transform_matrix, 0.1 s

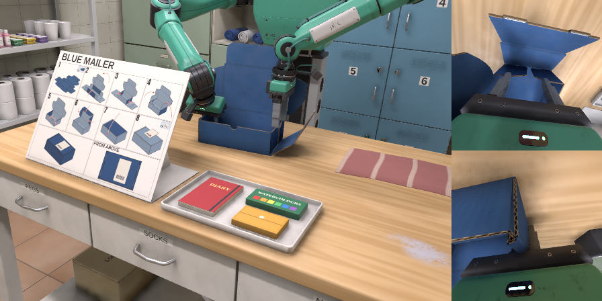R 566 -115 26, -54 -2 -84, 4 -100 1, 9. L 573 105 85, 3 0 -100, 100 3 3, 69. Base. Camera 1708 421 468, -85 -36 -39, -41 91 4
right matrix: 0.842 0.037 -0.539 0.566 0.028 -0.999 -0.024 -0.115 -0.539 0.005 -0.842 0.026; gripper: 0.009
left matrix: -0.031 0.999 0.026 0.573 1.000 0.031 0.000 0.105 -0.001 0.026 -1.000 0.085; gripper: 0.069
base: 0.000 0.000 0.000

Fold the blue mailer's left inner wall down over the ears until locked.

right matrix: 0.814 0.038 -0.580 0.563 0.029 -0.999 -0.026 -0.115 -0.580 0.004 -0.814 0.007; gripper: 0.008
left matrix: -0.031 0.999 0.032 0.573 1.000 0.031 0.003 0.106 0.002 0.032 -0.999 0.072; gripper: 0.071
